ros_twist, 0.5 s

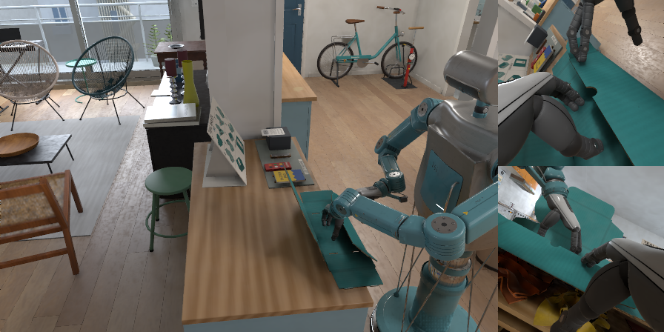R 402 -66 871, 57 34 -75, 80 0 60, 96, tips 15 -12 123, 21 106 124, 7 108 124. L 512 20 877, 10 0 -100, -2 100 -1, 61, tips 15 -9 124, 20 -85 125, 4 -85 125. Base. Camera 876 1012 1737, -7 -86 -50, -100 9 -2

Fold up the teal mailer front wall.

right_twist: {linear: {x: 0.000, y: 0.000, z: 0.000}, angular: {x: 0.00, y: 0.00, z: 0.00}}
right_gripper: {position: 0.096}
right_thumb: {thumb_x: 0.000, thumb_y: 0.000, thumb_z: 0.000}
right_index: {index_x: 0.000, index_y: 0.000, index_z: 0.000}
right_middle: {middle_x: -0.004, middle_y: -0.003, middle_z: 0.001}
left_twist: {linear: {x: 0.000, y: 0.000, z: 0.000}, angular: {x: 0.00, y: 0.00, z: 0.00}}
left_gripper: {position: 0.060}
left_thumb: {thumb_x: 0.000, thumb_y: 0.000, thumb_z: 0.000}
left_index: {index_x: 0.000, index_y: 0.000, index_z: 0.000}
left_middle: {middle_x: 0.000, middle_y: 0.000, middle_z: 0.000}
cmd_vel: {linear: {x: 0.000, y: 0.000}, angular: {z: 0.000}}
